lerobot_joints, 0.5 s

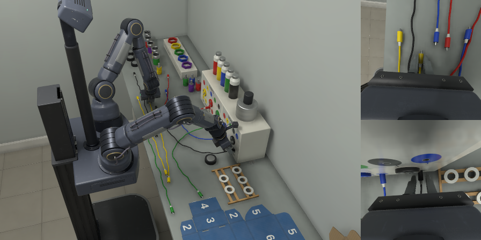R joints 6 50 12 94 -76 28 62, 608 -175 58, 46 0 -89, -1 -100 0, 25. L joints 15 37 -5 129 -95 42 161, 330 378 15, 1 47 -88, 100 -2 0, 12. Torso joints 585. Base. Camera 19 -1293 1301, 22 73 -65, 96 -29 0
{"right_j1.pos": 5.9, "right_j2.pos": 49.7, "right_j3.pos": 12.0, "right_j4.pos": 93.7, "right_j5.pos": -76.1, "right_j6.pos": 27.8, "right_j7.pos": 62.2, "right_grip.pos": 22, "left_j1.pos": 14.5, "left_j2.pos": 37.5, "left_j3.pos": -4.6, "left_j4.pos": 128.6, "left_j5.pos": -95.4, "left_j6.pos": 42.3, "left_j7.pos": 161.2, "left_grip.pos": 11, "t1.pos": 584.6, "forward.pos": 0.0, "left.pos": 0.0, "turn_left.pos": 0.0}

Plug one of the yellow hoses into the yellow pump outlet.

{"right_j1.pos": 8.1, "right_j2.pos": 43.3, "right_j3.pos": 15.6, "right_j4.pos": 99.1, "right_j5.pos": -71.8, "right_j6.pos": 29.1, "right_j7.pos": 54.4, "right_grip.pos": 22, "left_j1.pos": 10.6, "left_j2.pos": 32.8, "left_j3.pos": -2.3, "left_j4.pos": 130.1, "left_j5.pos": -89.4, "left_j6.pos": 44.3, "left_j7.pos": 150.7, "left_grip.pos": 0, "t1.pos": 584.6, "forward.pos": -0.2, "left.pos": 0.0, "turn_left.pos": 0.0}
